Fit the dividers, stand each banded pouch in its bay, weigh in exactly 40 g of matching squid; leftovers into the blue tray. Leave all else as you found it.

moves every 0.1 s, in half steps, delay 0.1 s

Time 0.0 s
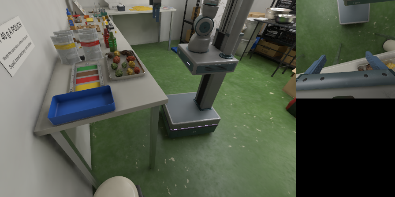C541 R515554520500600499516499401110e593460499

hold
R500496500
R500486500e500486500
R500472500e500470500
R500458500e500458500
R500448500e502456500
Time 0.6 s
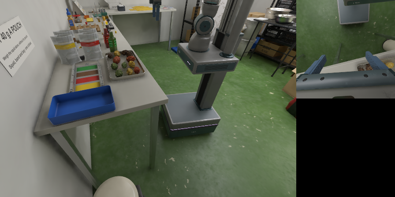C541 R515551520500600499516499401110e593458499

R500444500e504456500
R500450500e502456500
R500456500e500456500
R500458500e498456500
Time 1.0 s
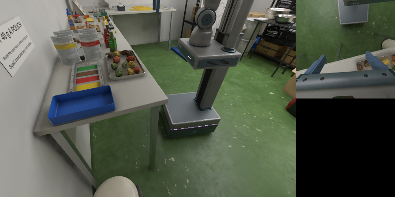C541 R515541520500600499516499401110e594449499

R500458500e498456500
R500458500e498456500
R500456500e500456500
R500456500e500456500
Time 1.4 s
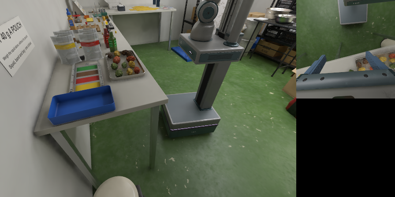C541 R515531520500600499516499401110e594440499

R500456500e500456500
R500456500e500456500
R500462502e498456500
R500472502e494458500
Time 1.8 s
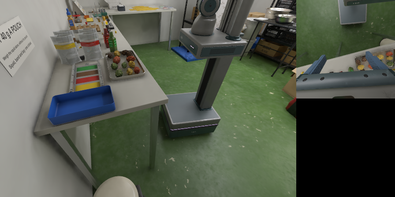C541 R515522520500600499516499401110e594431499

R500488500
hold
hold
hold
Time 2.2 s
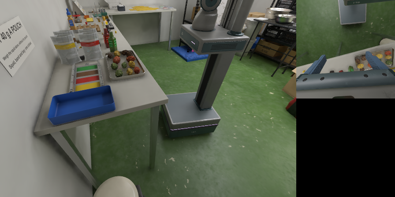C541 R515519520500600499516499401110e593425499

hold
hold
B503500495
B510500486
B518500472
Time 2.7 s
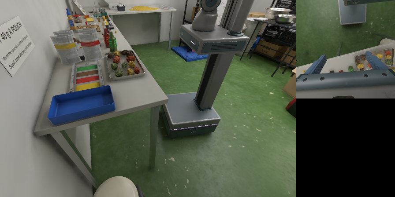C541 R515519520500600499516499401110e593426499

B526499460
R498500502 B533498449
B540498440
B546497434
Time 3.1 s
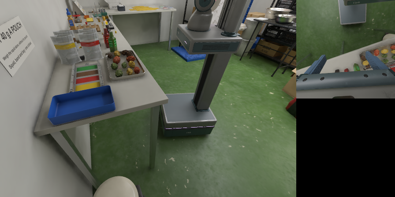C541 R509519528500600500505500400110e583426499

B550497427
B553496421
R501500502 B555496418
B557495416
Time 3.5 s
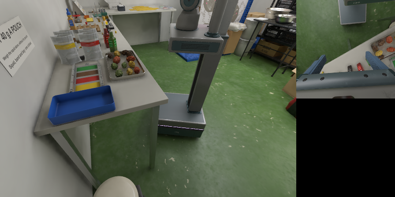C541 R496519547500600500485500401110e564426503

B557495417
B556495418
B553496424
B549496429
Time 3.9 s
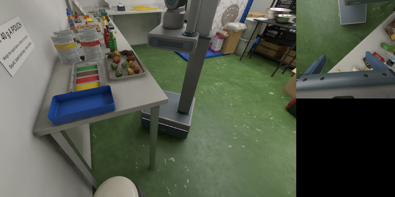C541 R488519571500600500462499407110e543426513

B545497435
B540497442
B533498453
B526498463
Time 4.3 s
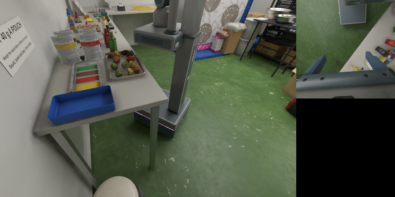C541 R485519592500600500445499416110e528426524

B518499475
B510499485
R498500499
hold
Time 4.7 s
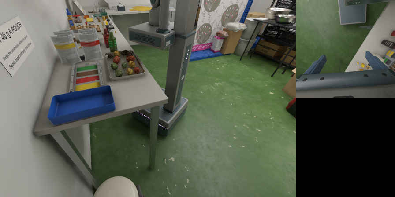C541 R484519602500600499438499421110e522426530

hold
hold
B500500500 E501500
E514503
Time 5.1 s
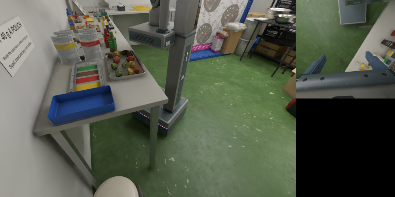C541 R484519601500600500438499421110e522426530

E540509
E574516
E607523
E633528
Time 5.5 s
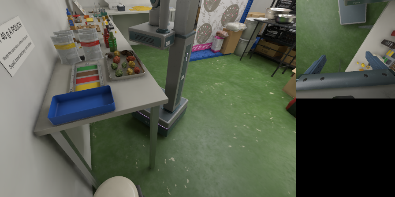C541 R484519601500600500438499421110e522426530

E648532
E649532
E637529
E613524
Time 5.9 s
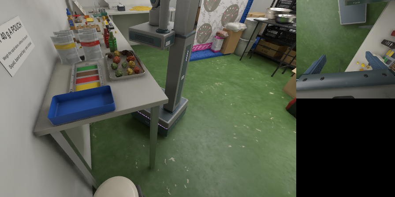C541 R484519601500600500438499421110e522426530

E578517
hold
hold
hold
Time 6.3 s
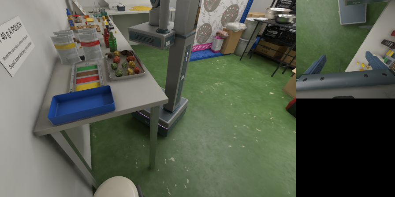C541 R484519601500600500438499421110e522426530

hold
hold
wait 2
R471510491500494500460
R441520479499488502460
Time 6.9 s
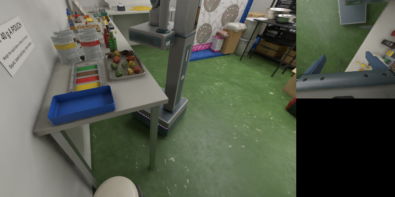C541 R484519601500600500438499421110e522426530

R413530469501484504460
R401534466501482504460
R398536463501480504460
R396536463501480504481
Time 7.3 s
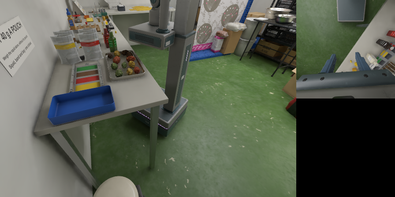C541 R472523597498600500445499416053e518426534

R396536463501480504500
R396536463501480504500
R396536465501480504500
R396536465501480504500
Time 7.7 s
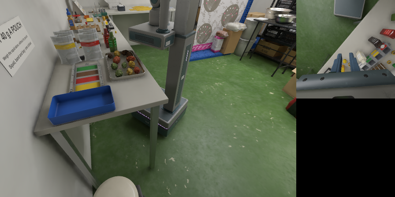C541 R448532588496600500459498409020e509427541

R396536463500480506500
R396534463500480506500
R398534463501480504500
R398536463501480504500
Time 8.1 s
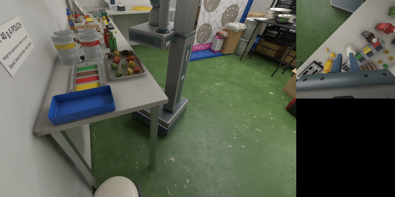C541 R427539581493600500473498404020e496431547

R398536463501480504500
R398534463500480506500
R398534463501480504500
R398536463501480504500
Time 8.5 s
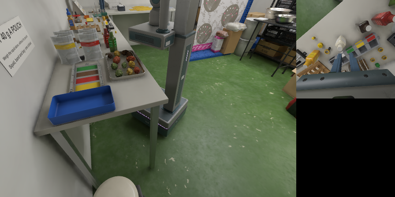C541 R406546573490600499487498401020e481438552

R398536463501480504500
R398536463500480506500
R398534463501480504500
R398536463501480504500
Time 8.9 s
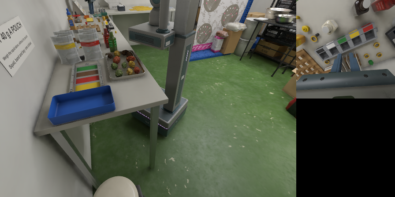C541 R385553566488599498501498400020e465448554

R398536463501480504500
R397536465500480506500
R397534465500482506500
R402534464501482504500
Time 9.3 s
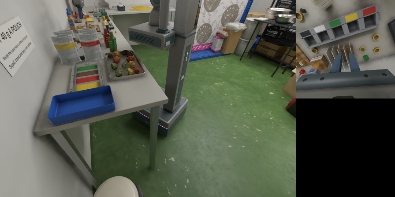C541 R364561558486599496515499401020e450462553

R415530468501484504500
R434524477501486504500
R464512489
R486504496
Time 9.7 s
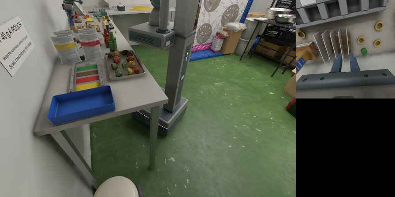C541 R347567552484599495527500404020e439479551

hold
hold
hold
R500498500
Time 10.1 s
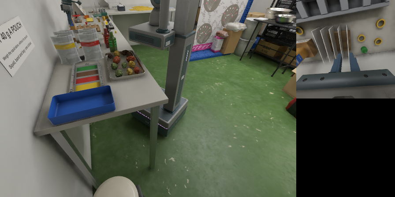C541 R345568551483598495528500404020e438481550

R502510499
R505534495
R508558492
R509574490
